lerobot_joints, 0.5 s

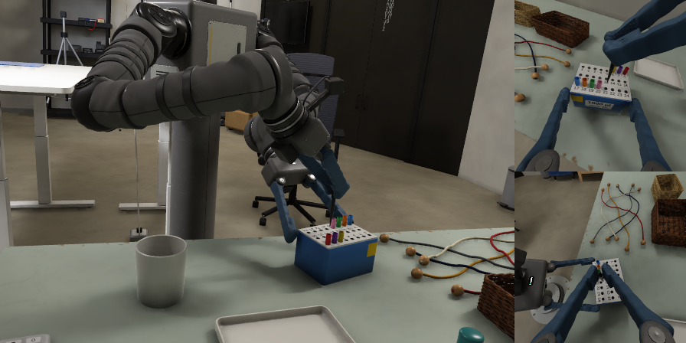R joints 45 54 -29 80 -111 95 -83, 621 -350 153, 30 63 -71, 91 -42 0, 7. L joints 62 -21 -89 59 30 -72 -87, 592 -330 60, 74 -34 -57, -42 -91 0, 119. Camera 887 -1040 372, -51 82 -27, 83 54 8
{"right_j1.pos": 45.4, "right_j2.pos": 54.0, "right_j3.pos": -29.1, "right_j4.pos": 80.2, "right_j5.pos": -111.3, "right_j6.pos": 95.1, "right_j7.pos": -83.3, "right_grip.pos": 6, "left_j1.pos": 61.7, "left_j2.pos": -21.3, "left_j3.pos": -89.3, "left_j4.pos": 59.5, "left_j5.pos": 29.9, "left_j6.pos": -71.6, "left_j7.pos": -87.4, "left_grip.pos": 96}

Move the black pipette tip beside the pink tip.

{"right_j1.pos": 43.4, "right_j2.pos": 54.3, "right_j3.pos": -28.4, "right_j4.pos": 81.4, "right_j5.pos": -110.6, "right_j6.pos": 94.1, "right_j7.pos": -83.0, "right_grip.pos": 4, "left_j1.pos": 61.7, "left_j2.pos": -21.3, "left_j3.pos": -89.3, "left_j4.pos": 59.5, "left_j5.pos": 29.9, "left_j6.pos": -71.6, "left_j7.pos": -87.4, "left_grip.pos": 87}
